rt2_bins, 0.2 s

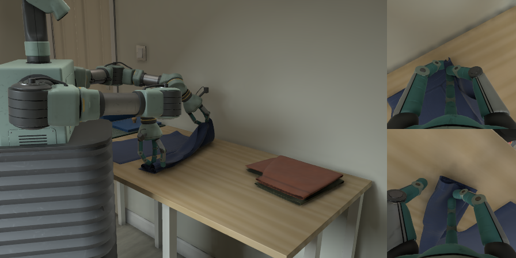R 360 185 39, 6 -9 -99, -57 82 -11, 39, tips 0 -59 147, 10 6 147, -10 6 147. L 645 461 119, 66 7 -75, 45 -83 32, 10, tips 0 -4 138, 12 -12 149, -13 -11 149. Base. Camera 245 -1090 519, 20 94 -27, 98 -21 1

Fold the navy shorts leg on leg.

0 129 128 128 128 128 128 184 128 128 128 128 128 128 128 128 128 128 128 128 128 128 128 255 128 128 128 128 128 128 128 128 128 128 128 128
